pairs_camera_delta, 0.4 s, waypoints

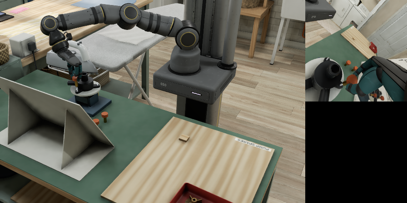R -298 -93 1374, -1 84 54, 76 35 -54, 12, tips 13 21 104, 13 54 105, 6 38 53. Base. Camera 811, 1 -85 -53

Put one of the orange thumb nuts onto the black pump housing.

position x=+0 y=+7 z=+4 grip=-12 thumb thumb_x=+1 thumb_y=+11 thumb_z=-3 index index_x=+2 index_y=-11 index_z=-3 middle middle_x=+0 middle_y=+0 middle_z=+0 | base forward=+0 left=+0 turn_left=+0.0
